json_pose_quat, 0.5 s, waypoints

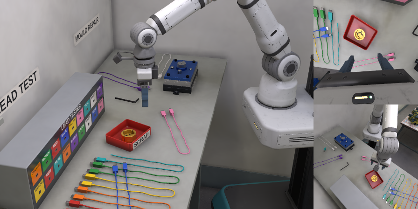R 596 170 153, 0 0 -100, -8 -100 0, 72. Camera 700 1520 881, -9 -87 -49, -99 11 -1
{"arm": {"position": [0.596, 0.170, 0.153], "rotation": [0.001, -0.999, 0.039, 0.001], "gripper": 0.072}}

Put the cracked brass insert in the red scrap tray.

{"arm": {"position": [0.592, 0.169, 0.157], "rotation": [0.000, -0.999, 0.039, 0.004]}}
